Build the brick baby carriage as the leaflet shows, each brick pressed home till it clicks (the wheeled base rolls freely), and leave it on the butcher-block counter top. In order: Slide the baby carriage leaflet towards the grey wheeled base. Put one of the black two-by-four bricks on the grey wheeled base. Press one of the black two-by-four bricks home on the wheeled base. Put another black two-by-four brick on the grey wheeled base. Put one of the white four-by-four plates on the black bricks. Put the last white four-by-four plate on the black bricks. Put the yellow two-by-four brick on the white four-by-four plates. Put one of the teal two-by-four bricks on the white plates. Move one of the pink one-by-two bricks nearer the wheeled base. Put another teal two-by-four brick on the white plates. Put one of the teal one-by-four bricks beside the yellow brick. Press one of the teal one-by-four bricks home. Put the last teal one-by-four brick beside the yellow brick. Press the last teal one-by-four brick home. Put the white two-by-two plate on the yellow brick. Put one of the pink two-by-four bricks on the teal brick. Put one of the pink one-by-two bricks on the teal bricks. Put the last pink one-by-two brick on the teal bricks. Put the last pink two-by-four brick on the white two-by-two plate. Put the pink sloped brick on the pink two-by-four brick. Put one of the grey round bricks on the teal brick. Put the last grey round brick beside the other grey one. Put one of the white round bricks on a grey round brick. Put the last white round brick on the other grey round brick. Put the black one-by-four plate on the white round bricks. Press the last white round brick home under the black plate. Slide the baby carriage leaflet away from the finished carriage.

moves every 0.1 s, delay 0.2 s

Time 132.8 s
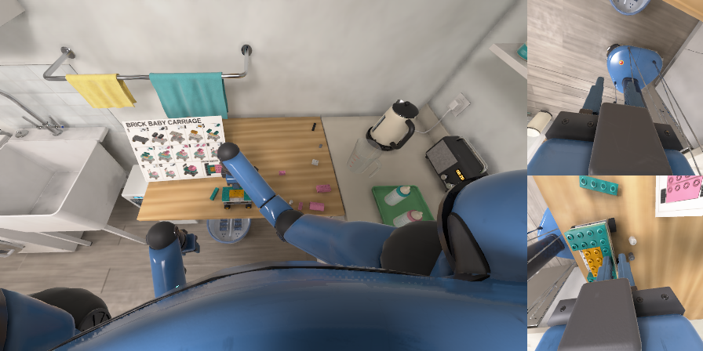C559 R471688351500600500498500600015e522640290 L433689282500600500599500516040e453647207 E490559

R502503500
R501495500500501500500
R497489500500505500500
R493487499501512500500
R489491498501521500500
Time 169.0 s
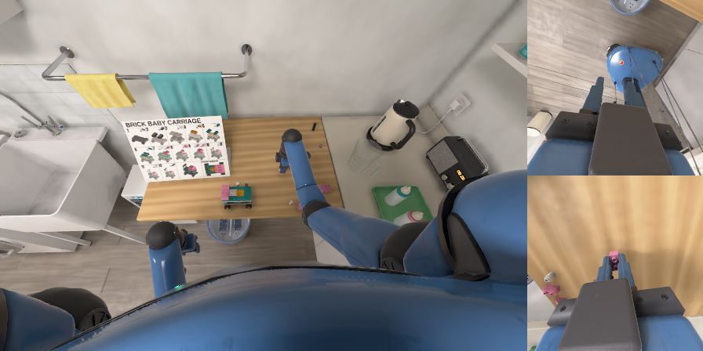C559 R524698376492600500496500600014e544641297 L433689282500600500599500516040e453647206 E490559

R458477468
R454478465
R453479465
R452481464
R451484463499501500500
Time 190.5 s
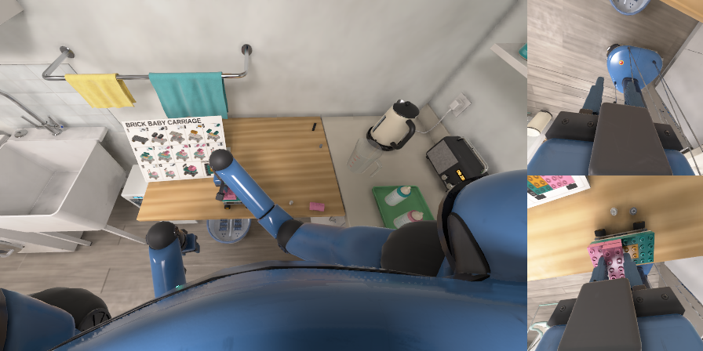C559 R468681342500600507600500502030e523643283 L433689282500600500599500516040e453647206 E490559

R500502500
R500504500
R501507500
R501510500
R501510500
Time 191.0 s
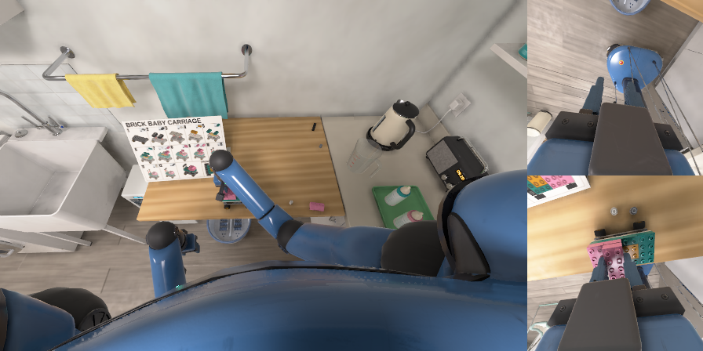C559 R468682342499600508600500502030e523643283 L433689282500600500599500516040e453647207 E490559

R501510500
hold
hold
hold
hold
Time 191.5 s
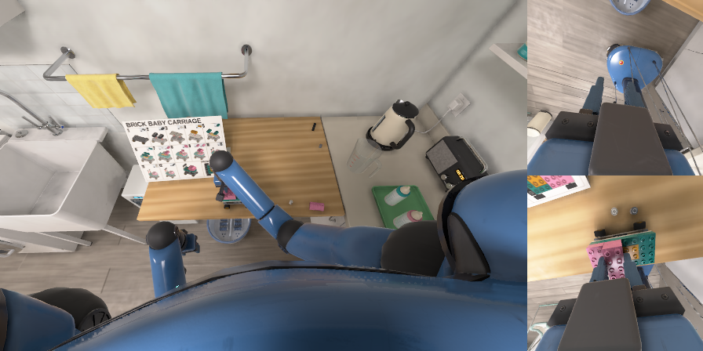C559 R467683342499600508600501502030e522644283 L433689282500600500599500516040e453647207 E490559

hold
hold
R501506500
R501502500500500499515
R501502500500500499513
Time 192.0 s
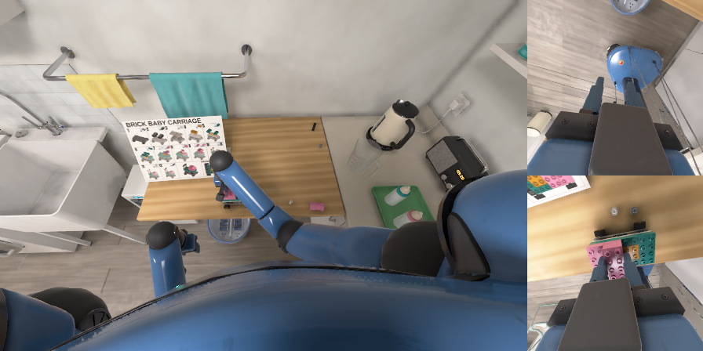C559 R467683342499600508600501502030e522644283 L433689282500600500599500516040e453647207 E490559

hold
R501502500500500500500
hold
hold
hold
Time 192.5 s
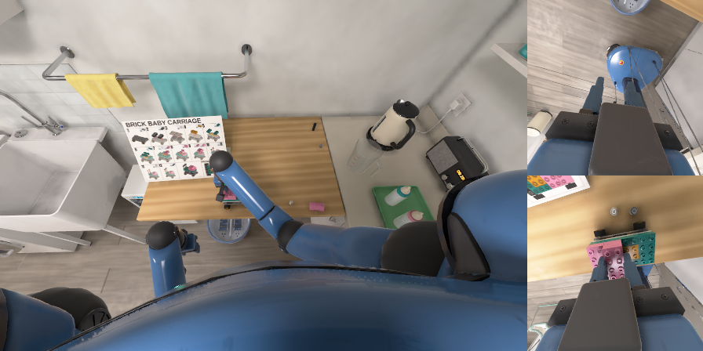C559 R468682342500600508600500502030e523644282 L433689282500600500599500516040e453647206 E490559

hold
R500498500
R500489500
R501480500500500500538
R507480502500501500500
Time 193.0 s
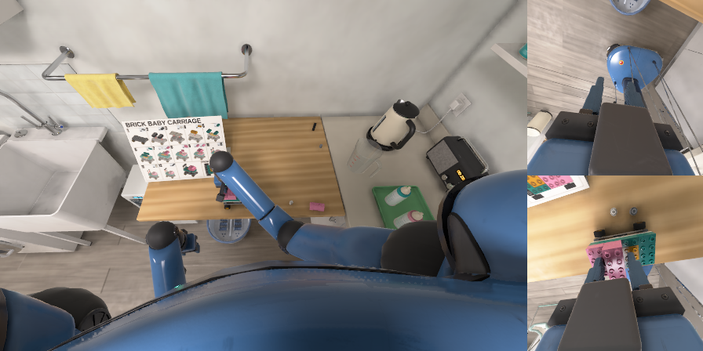C559 R468683341500600508600500502043e523644282 L433689282500600500599500516040e453647206 E490559

R516485504
R532493508500503501500
R547501512500504502500
R557507512500505502500
R562510510499505500500
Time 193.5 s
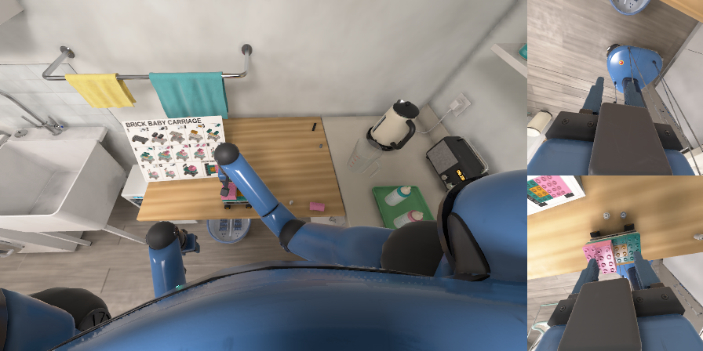C559 R476674344499600508600501500072e526644283 L433689282500600500599500516040e453647206 E490559

R563513506498504499500
R562514503498504499500
R562516499497504498500
R562517495496503498500
R562517490497502499500
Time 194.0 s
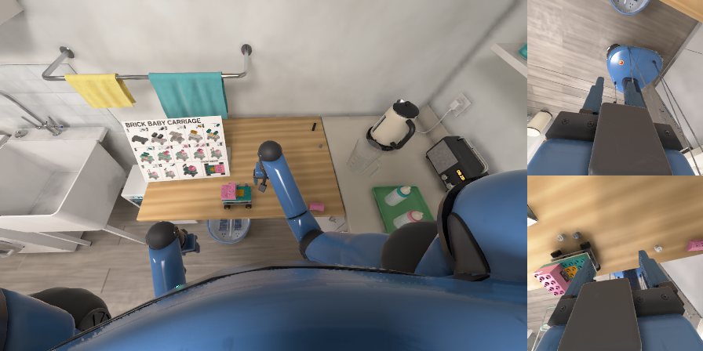C559 R509680348498600506600503491081e541650276 L433689282500600500599500516040e453647206 E490559

R562517486498502499500
R560517481498502499500
R557517477
R551516476
R543515477
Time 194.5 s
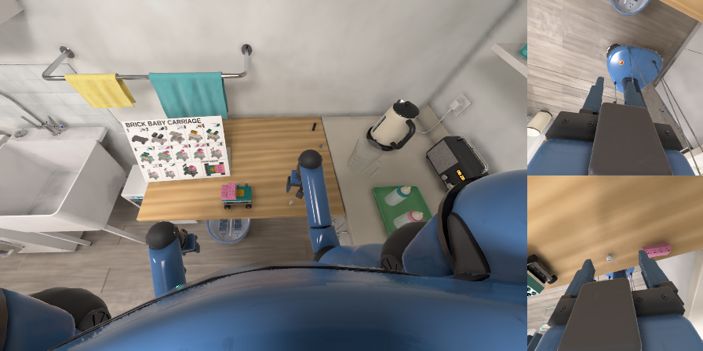C559 R543690341499600500599501486081e550652264 L433689282500600500599500516040e453647206 E490559

R529515483
R516515491500501499500
R507510497
hold
hold
